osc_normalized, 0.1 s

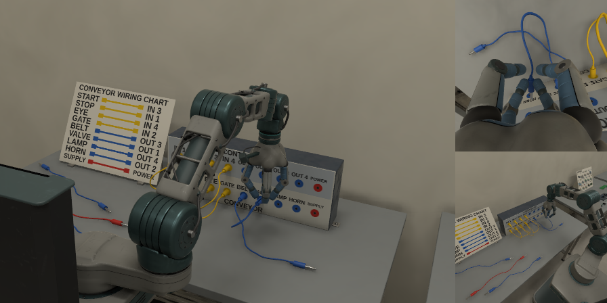R 550 -229 944, 0 0 -100, 94 34 0, 26, tips 0 -27 157, 26 0 157, 0 19 159, -19 0 160. Base. Camera -749 -604 1625, 86 33 -38, 37 -93 5

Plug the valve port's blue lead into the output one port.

[0.027, 0.134, 0.038, -0.008, 0.005, 0.149, 0.86, 0.000, 0.000, 0.000, 0.000, 0.000, 0.000, 0.000, 0.000, 0.000, 0.000, 0.000, 0.000, 0.000, 0.000, 0.000]
